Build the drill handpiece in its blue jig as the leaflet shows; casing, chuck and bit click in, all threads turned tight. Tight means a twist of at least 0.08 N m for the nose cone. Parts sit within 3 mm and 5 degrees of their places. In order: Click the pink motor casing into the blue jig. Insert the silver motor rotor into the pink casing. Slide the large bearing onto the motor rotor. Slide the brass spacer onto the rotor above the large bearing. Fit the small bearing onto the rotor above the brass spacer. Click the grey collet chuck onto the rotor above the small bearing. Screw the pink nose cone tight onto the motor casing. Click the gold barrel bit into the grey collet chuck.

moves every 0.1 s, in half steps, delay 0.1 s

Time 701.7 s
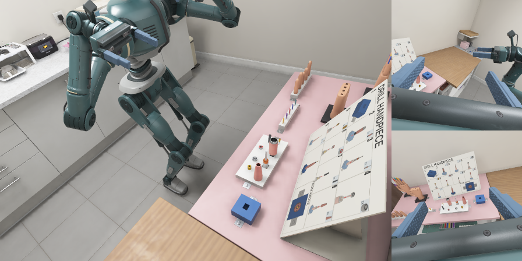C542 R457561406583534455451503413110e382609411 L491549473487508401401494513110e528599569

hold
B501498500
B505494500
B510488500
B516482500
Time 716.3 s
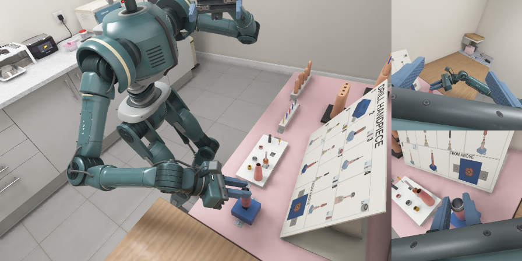C542 R515639347583554513515500401022e399624363 L505549416487508401401494513110e541599513

hold
hold
hold
R500512500
R500524500
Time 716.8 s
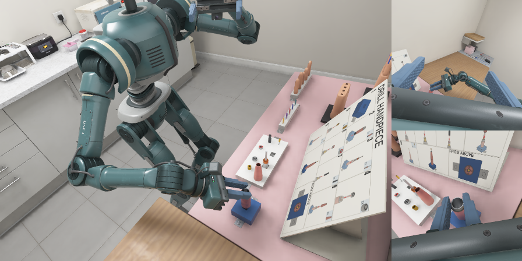C542 R515640347583554513515500401022e399624363 L505549416487508401401494513110e541599513

R498532499
R500532500
R498542499501500503500
R498552499
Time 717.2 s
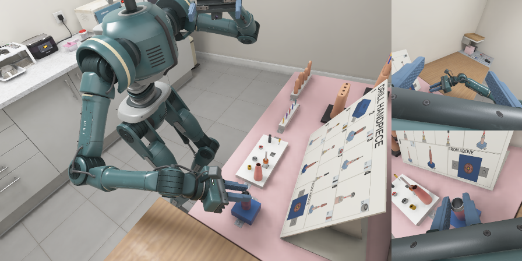C542 R515643347585552513515500401022e399625365 L504549416487508401401494513110e541599513

R497554501
R496552500
R497538501
R499522502
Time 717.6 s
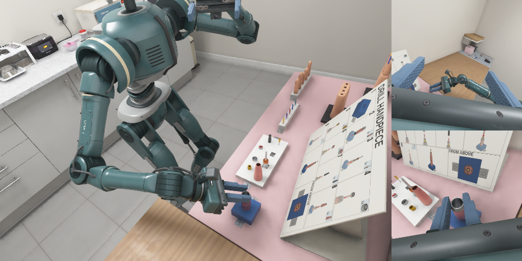C542 R515643347586549513515500401022e398626366 L504549417487507401401494513110e541599513

R499506502
R499494502501498509500
R499492502
hold
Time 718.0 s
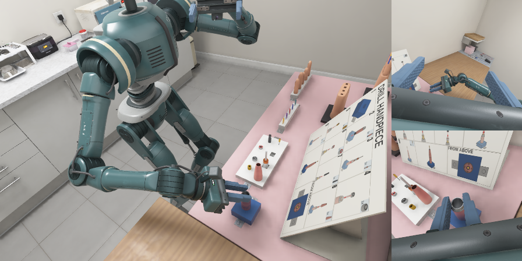C542 R515643347583554513515500401022e399625364 L505549416487508401401494513110e541599513

hold
hold
R499492502501500498512
hold
hold
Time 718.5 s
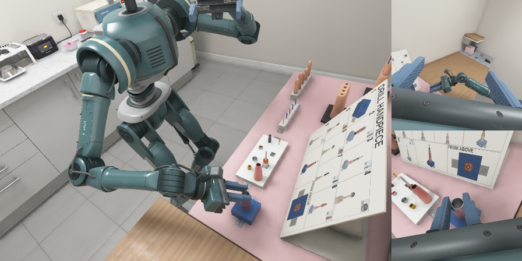C542 R515643347583554513515501401026e399624364 L505549416487508401401494513110e541599512

hold
R498492499e502502501
R493478502
R499472519
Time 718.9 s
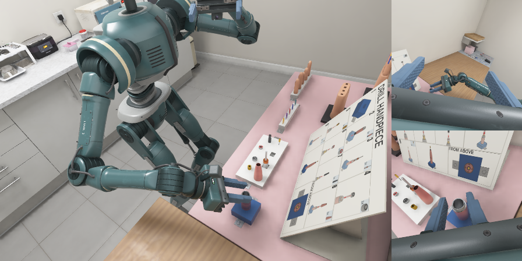C542 R515641347583554513515501401034e399624364 L505549416487508401401494513110e541599513

R513474544499500502500
R528480566499500502497
R538490581
R543498585499500502500
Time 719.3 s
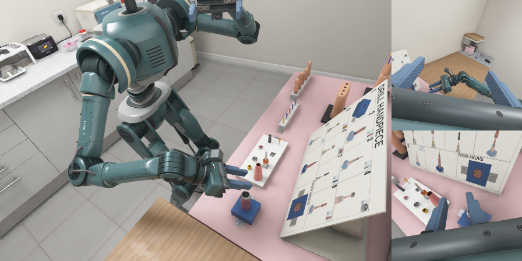C542 R517636355583554513515500401031e400624363 L505549416487508401401494513110e541599513

R544502585e550536526
R541504582500500500497
R537510576500500500500
R530512561
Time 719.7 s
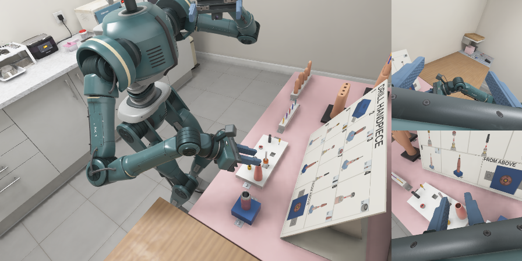C542 R527636373583555513515500401028e410631368 L505549416487508401401494513110e541599513

R519514541
R509512523
R503506510
R502502501499500502500
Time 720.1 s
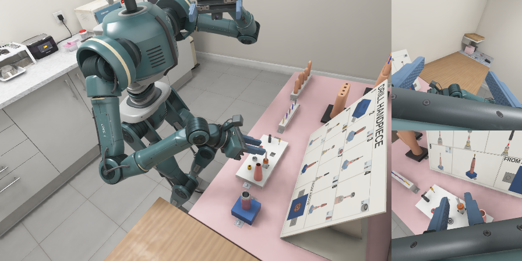C542 R531638383583555512515500401028e415635372 L505549416487508401401494513110e541599513

hold
hold
R515510501502500501492
R526520504502500501490
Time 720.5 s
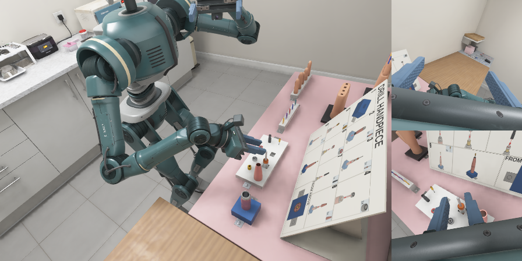C542 R531638383582556512515500401028e416635372 L505549416487508401401494513110e541599513

R523534502
R513542501
R508536501
R506524502
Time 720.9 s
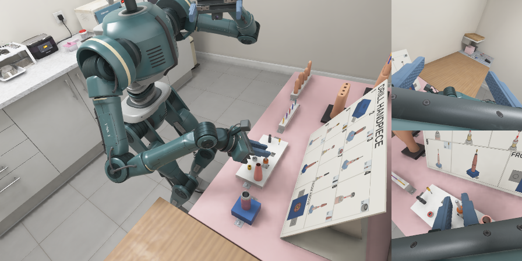C542 R536645384582556513515501401018e419637375 L505549416487508401401494513110e541599513

R504512501
hold
hold
R500498500500500500482
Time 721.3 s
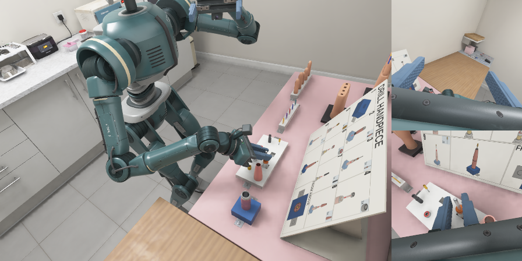C542 R537648384582556513515501401018e419638376 L505549416487508401401494513110e541599513

hold
hold
hold
R500498500
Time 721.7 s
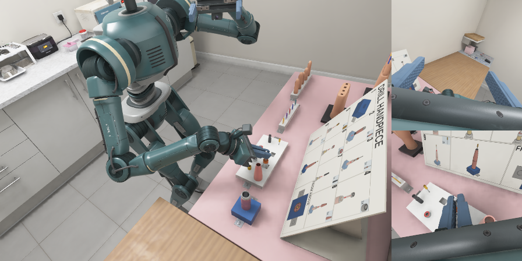C542 R537648384582556513515501401005e419638376 L505549416487508401401494513110e541599513

R500486500
R500468500
R500448500
R499432497
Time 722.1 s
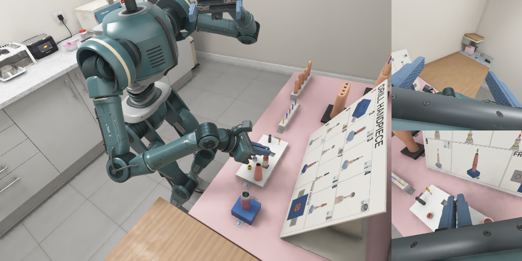C542 R537643384582556513515501401005e420637375 L505549416487508401401494513110e541599513

R494418487
R487414473
R472430451
R459454429
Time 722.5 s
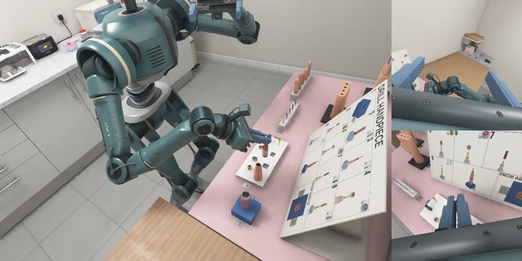C542 R535626380582556513515500401005e423632369 L505549416487508401401494513110e541599513

R453476416e449474470
R452488413
R452490413
R451492415
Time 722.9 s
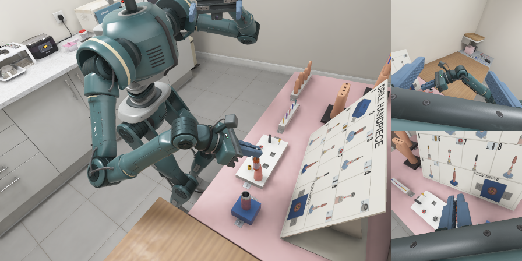C542 R524622362582556513515501401005e414626362 L505549416487508401401494513110e541599513

R456500425
R467508440
R481516465
R494520487
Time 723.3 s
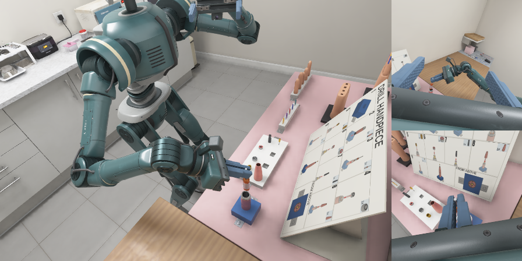C542 R516622347582556513515501401005e405621359 L505549416487508401401494513110e541599513

R499514497
hold
hold
hold
R502502501498500499500
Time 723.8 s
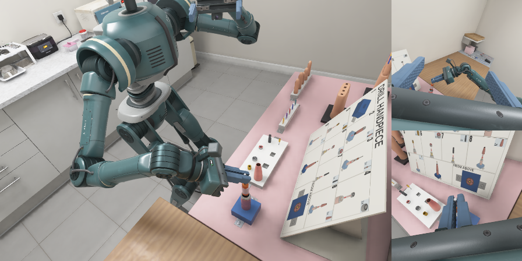C542 R515625346582556513515501401005e403621360 L505549416487508401401494513110e541599513

R502504501
R499510502
R498514499
R500522500
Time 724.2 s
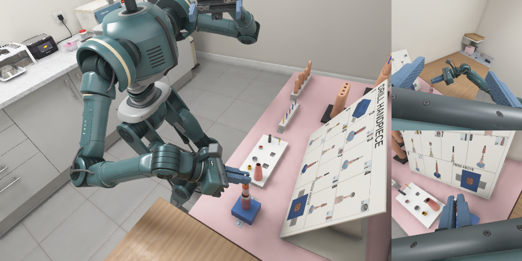C542 R515626347582556512515500401005e403622360 L505549416487508401401494513110e541599513

R500530500
R500540500e498518516
R500542500
R500538500
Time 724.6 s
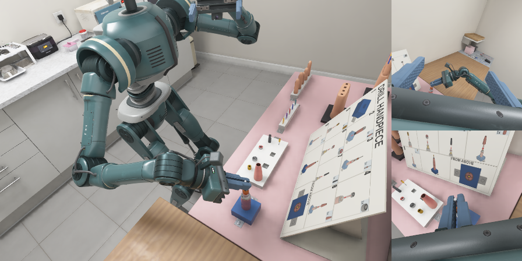C542 R515633347582556512515500401005e402624363 L505549416487508401401494513110e541599513

R500530500
R500516500
hold
hold
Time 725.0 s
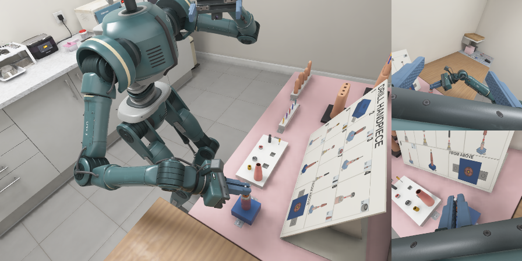C542 R515638347582556512515500401005e402626365 L505549416487508401401494513110e541599513

R500504500500500500515
hold
hold
R500500500
R498498499
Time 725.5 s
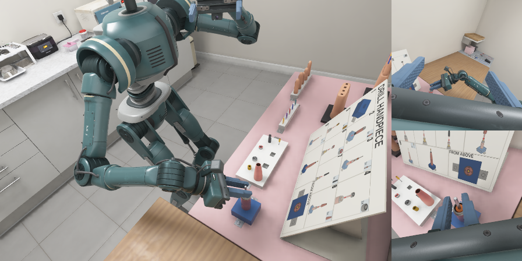C542 R516639347582556512515500401020e402627365 L505549416487508401401494513110e541599513

R490488498
R479474498
R463456497500498500500
R456448503500498500505
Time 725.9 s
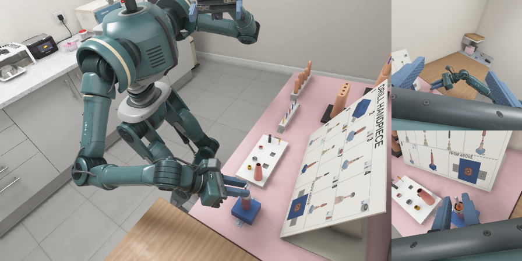C542 R513636346582555512515500401020e400625364 L505549416487508401401494513110e541599513

R476470534500496500500
R507504567501496503510
R529524582501496503500e517526517
R536532584499496502504e526534523
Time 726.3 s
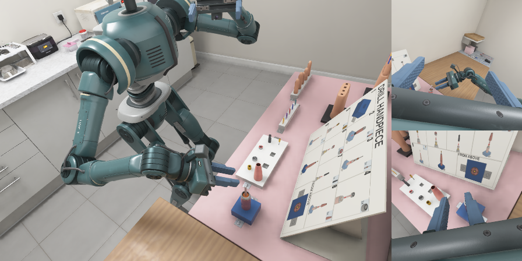C542 R508630353582556514517500401030e395623364 L505549416487508401401494513110e541599513

R536538584499496502500e529536524
R536540584500494500505e532536527
R536540584500494500500
R535540582
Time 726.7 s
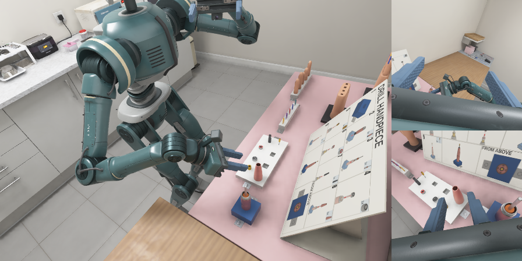C542 R516638372581557517520500402039e401631369 L505549416487508401401494513110e541599513

R528546573501496503500
R521550562
R513542539
R506530524500498500500
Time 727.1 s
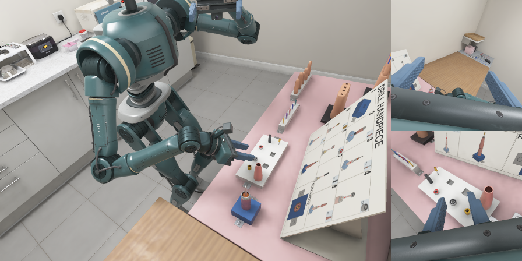C542 R523647387580558519523500403039e407638376 L505549416487508401401494513110e541599513

R500516511
hold
R500500500
hold
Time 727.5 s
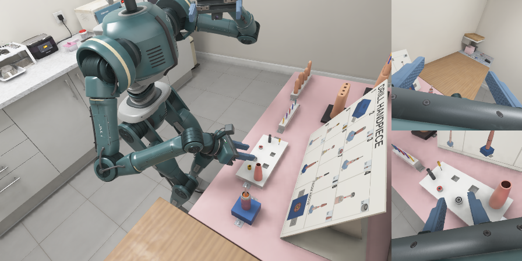C542 R524651391579558520524500403039e407639379 L505549416487508401401494513110e541599513

hold
hold
R510512502500500500497
R518522505500500500491
R521526506
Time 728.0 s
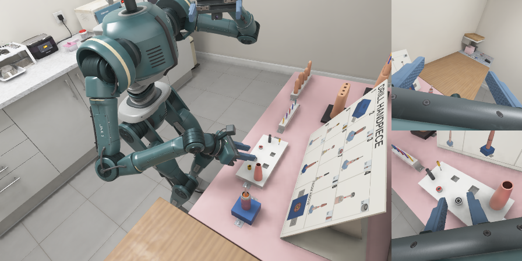C542 R525653391579558520524500403031e408640379 L505549416487508401401494513110e541599513

R519526505
R514522503
R507518503
R504510501
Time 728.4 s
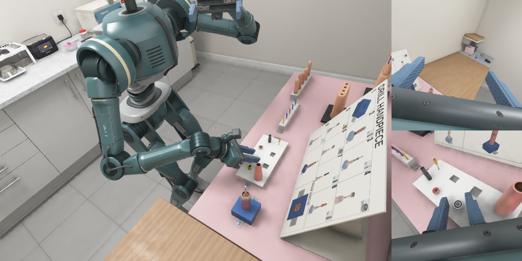C542 R529658392579557520524500403030e411641381 L505549416487508401401494513110e541599513

hold
hold
R500500500500500500470
hold
hold
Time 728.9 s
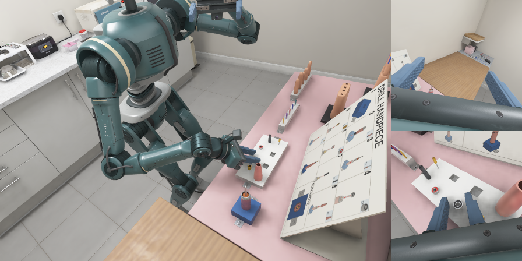C542 R529658392579558520524500403025e411641382 L505549416487508401401494513110e541599513

hold
R501498498
R501484498
R499466497
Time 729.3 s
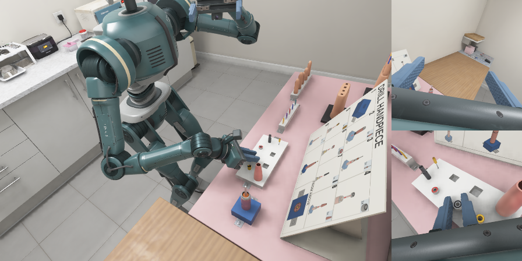C542 R529658392579558520524500403017e411641382 L505549416487508401401494513110e541599513

R497444492
R496428483
R489424462500502500500
R483432438500504500500
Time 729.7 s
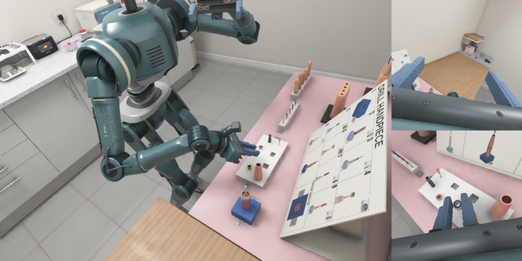C542 R528647390579558520524500403017e413639378 L505549416487508401401494513110e541599513

R476446422500504500500e486472463
R475458413500506500500
R474464411
R474464411500504500500
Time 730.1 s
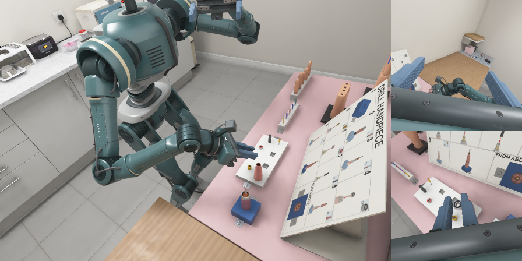C542 R524636374580558517520500402017e410633370 L505549416487508401401494513110e541599513

R474466411500506500500
R474468415500506500500
R476476422500504500500
R481488437500504500500
